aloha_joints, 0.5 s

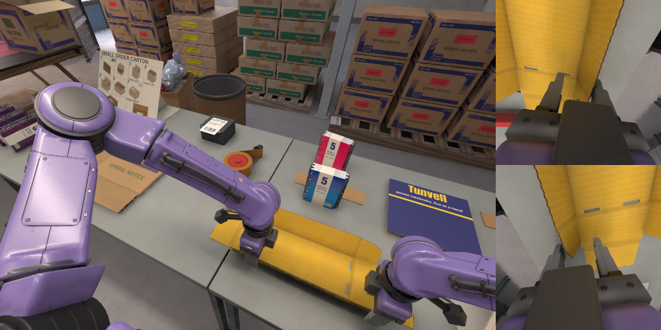R joints 124 35 42 122 -61 -63 -2, 404 -144 49, 0 0 -100, 100 2 0, 52. L joints 123 37 43 123 -61 -65 1, 402 146 54, 0 0 -100, -100 -2 0, 50. Torso joints 696. Base. Head 26 43. Camera 125 35 638, 66 32 -68, 44 -90 0
[2.153, 0.637, 0.747, 2.146, -1.073, -1.130, 0.010, 0.53, 2.158, 0.604, 0.727, 2.133, -1.071, -1.093, -0.035, 0.55, 0.696, 0.000, 0.000, 0.000, 0.455, 0.743]

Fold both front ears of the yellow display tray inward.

[2.213, 0.824, 0.645, 2.205, -1.128, -1.169, -0.089, 0.69, 2.164, 0.606, 0.726, 2.140, -1.069, -1.094, -0.033, 0.68, 0.694, 0.000, 0.000, 0.000, 0.455, 0.743]
